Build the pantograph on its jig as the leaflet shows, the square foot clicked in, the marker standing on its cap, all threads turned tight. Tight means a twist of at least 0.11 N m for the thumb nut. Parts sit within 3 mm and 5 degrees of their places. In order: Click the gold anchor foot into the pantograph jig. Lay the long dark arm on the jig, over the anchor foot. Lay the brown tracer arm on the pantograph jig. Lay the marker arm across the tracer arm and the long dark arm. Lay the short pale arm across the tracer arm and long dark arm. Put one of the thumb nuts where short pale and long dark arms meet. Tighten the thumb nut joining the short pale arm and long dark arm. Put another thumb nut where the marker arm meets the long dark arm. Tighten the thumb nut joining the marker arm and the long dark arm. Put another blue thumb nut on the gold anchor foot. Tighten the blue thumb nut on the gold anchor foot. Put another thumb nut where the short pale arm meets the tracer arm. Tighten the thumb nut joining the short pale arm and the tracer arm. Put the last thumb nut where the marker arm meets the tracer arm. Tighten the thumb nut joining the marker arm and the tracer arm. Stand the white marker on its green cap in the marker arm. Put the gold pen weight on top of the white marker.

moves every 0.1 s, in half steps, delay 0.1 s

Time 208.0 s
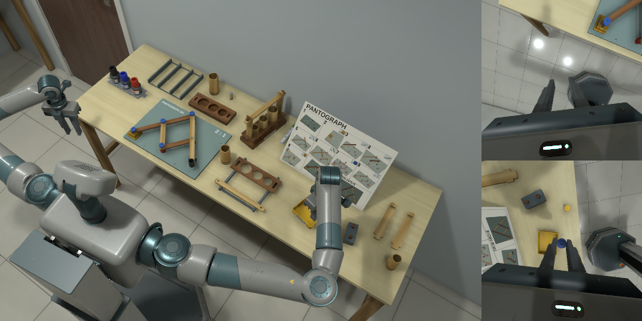C556 R563842419501600499426500432023e553793337 L327836507499600500599501490036e252789472

R364498615502428501500e514500618
R364500615502424501500e508502628
R364500615502422501500e501504639
R364502615500422503500
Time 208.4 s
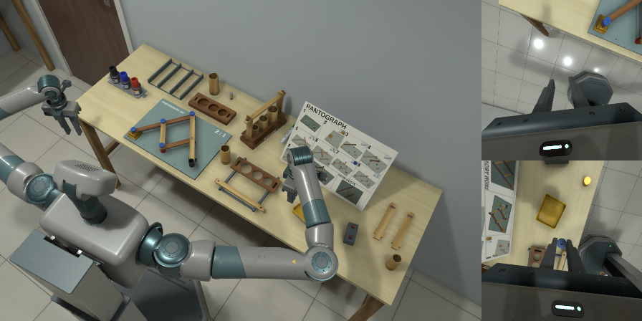C556 R542842438501600500459500409023e555794357 L327836507499600500599501490036e252789472

R366504615500422500500
R366508615500422500500
R366510615500422500500
R365510613502424501500e459496655
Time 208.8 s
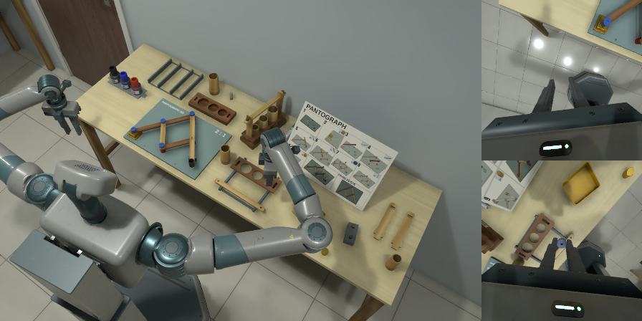C556 R521843457501600499501499400023e553795381 L326836507499600500599501490036e252789472

R365512613502424501500e451480651
R366514612502424501500e441480647
R368516613502422501500e431490647
R368520613502422501500
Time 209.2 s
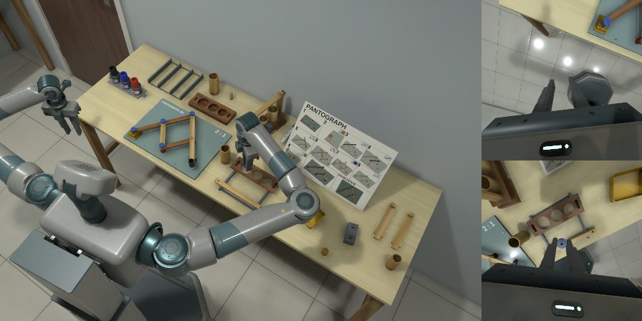C556 R500846475501600499542499409023e544793405 L326836507499600500599501490036e252789471

R368520613502422501500
R368524613502424501500
R369524612502424501500
R369528612502424501500
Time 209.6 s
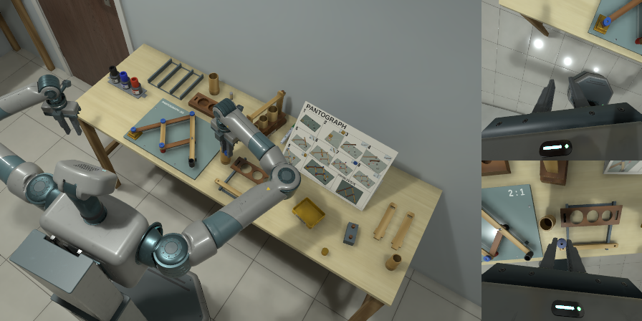C556 R479849494500600499575499434023e530794427 L326836507499600500599501490036e252789471

R369528612502424501500
R371532613503424500500
R372534611503424500500
R375542608503426500500
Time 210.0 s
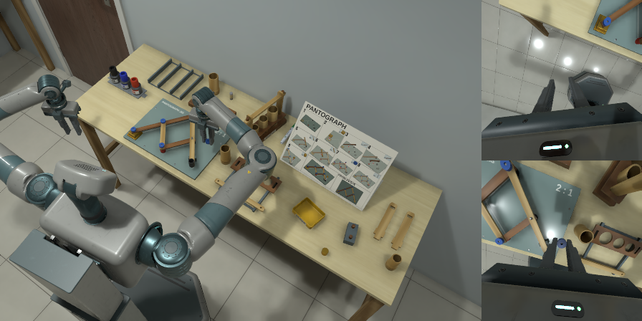C556 R459854512500600499596499471023e510796445 L326836507499600500599501490036e252789472

R384552601503432500500
R416566573503450500500
R451572542503470500500
R483556517
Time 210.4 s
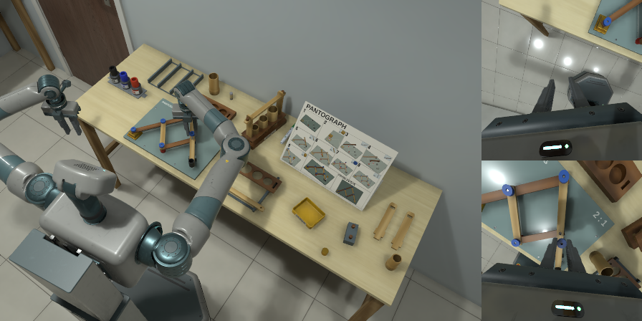C556 R443864526501600499600499502023e491799456 L326837507499600500599501490036e252789472

R497534503
hold
hold
hold
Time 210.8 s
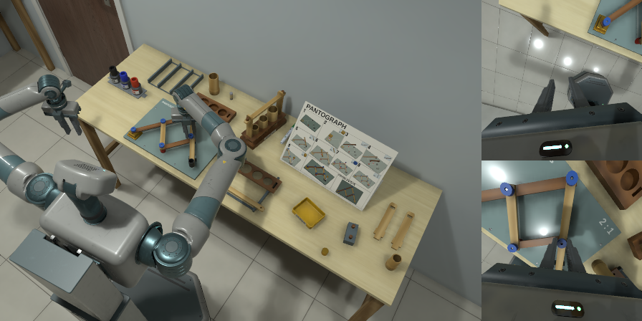C556 R443868526501600500600499504023e490802456 L326836507499600500599501490036e252789472

hold
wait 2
R505498494
R505498494
hold
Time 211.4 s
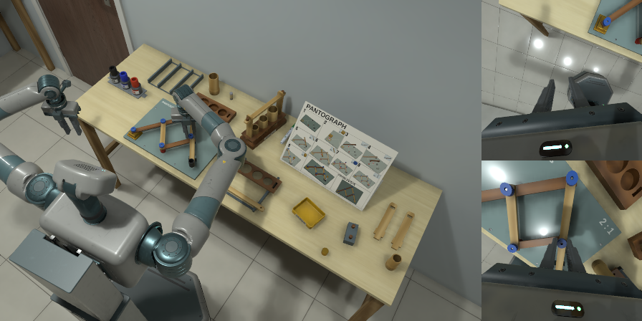C556 R443868526501600500600499503023e491802456 L326836507499600500599501490036e252789472

hold
hold
R501498498502500501500
R503498503
hold
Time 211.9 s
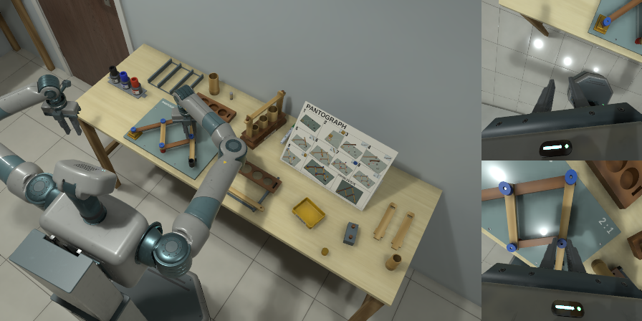C556 R443868526500600500600500503023e491802455 L326836507499600500599501490036e252789472

hold
R501502498
R500508497
R500514497
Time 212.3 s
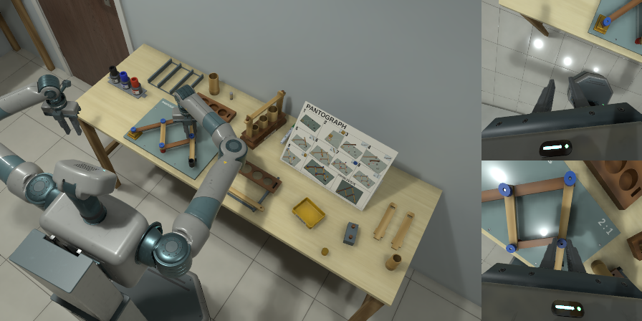C556 R444869527500600500600500503023e491802455 L326836507499600500599501490036e252789472

R500514497
R501510498
hold
hold
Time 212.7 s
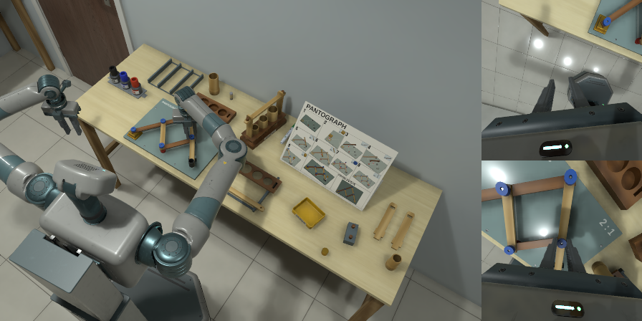C556 R444871527500600500600500503023e491803455 L326836507499600500599501490036e252789472

hold
R500502497499548502500
R500502497499594502500
R500502497499636502500
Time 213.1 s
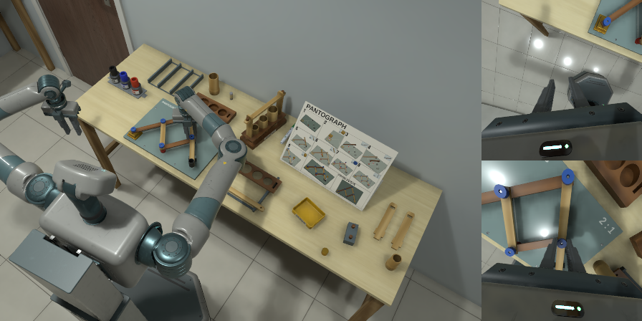C556 R444871527500600500599500485023e491803455 L326836507499600500599501490036e252789472

R500502497500650500500
R500502497500656500500
R501502496500658500500
R501502496502658501500
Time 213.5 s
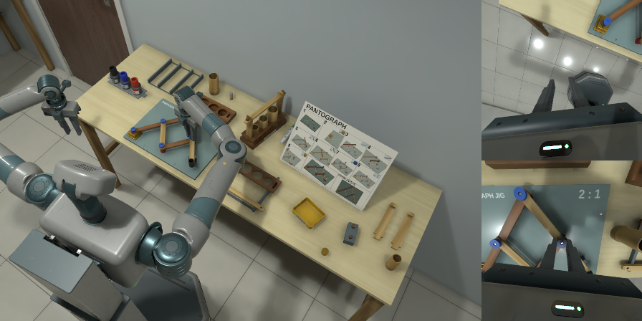C556 R443871527500600500557500418023e490804455 L326836507499600500599501490036e252789472

R501502496502658501500
R501502496500658503500e493524502
R500502497499660502500
R500502497499660502500
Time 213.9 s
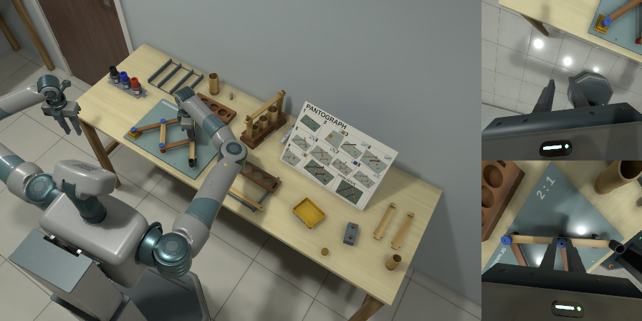C556 R443871527500600500475500403023e490807455 L326836507499600500599501490036e252789472

R500502497499660502500
R501502496500658500500
R501502496500658500500
R501502496500658500500
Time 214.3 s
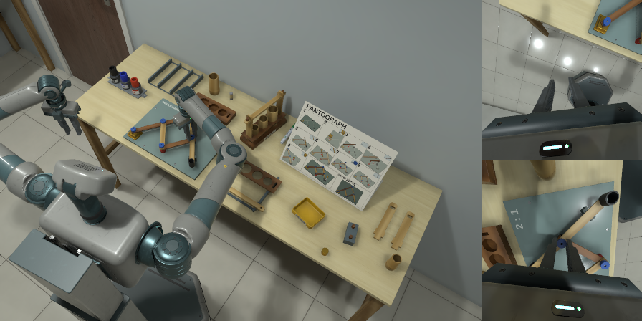C556 R444871527500600500411500455023e490809455 L326836507499600500599501490036e252789472

R501502496500658500500
R500502497500658500500
R500502497500660500500e487526500
R500502497500660500500
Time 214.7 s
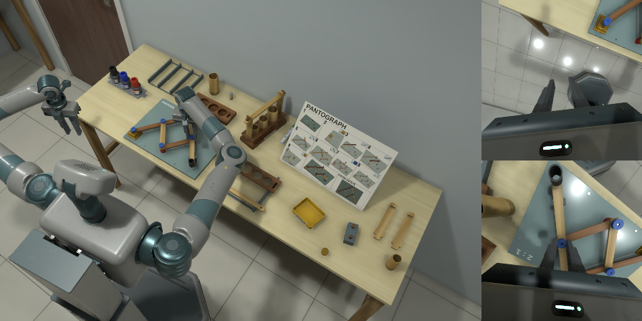C556 R444871527500600500407500538023e489812455 L326836507499600500599501490036e252789472

R501502496500660500500
R501502496500656500500
R501502496500642500500
R500502497500622500500
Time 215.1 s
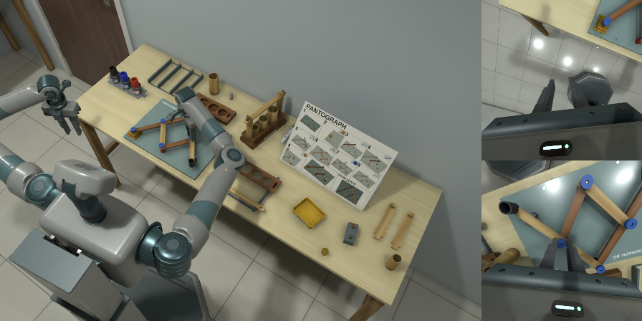C556 R444871527500600500466500594023e488815454 L326836507499600500599501490036e252789472

R500502497500594500500
R500500497500566500511
R500500497500540500500
hold
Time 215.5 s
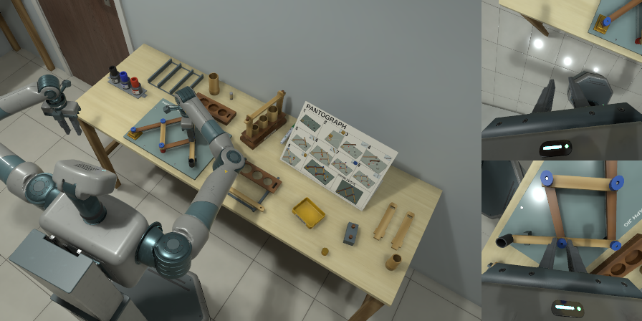C556 R443871527500600500509500600034e487817454 L326836507499600500599501490036e252789472

hold
R501498496500494500500
R500498497500450500500e510460504
R500498497500402500500e520416507
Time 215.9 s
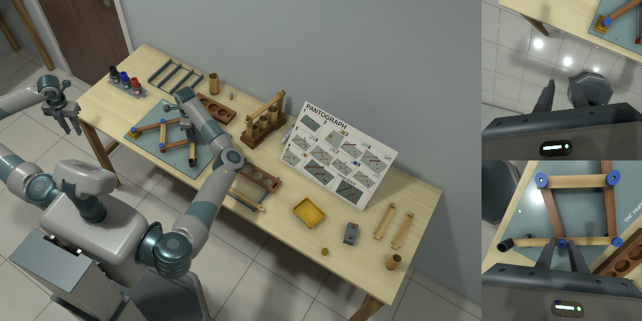C556 R443871527500600500506500600034e487816454 L326836507499600500599501490036e252789472

R503496497500366500500e523402507
R505496497500350500500
R505498497500346500500
R501498498502344501500
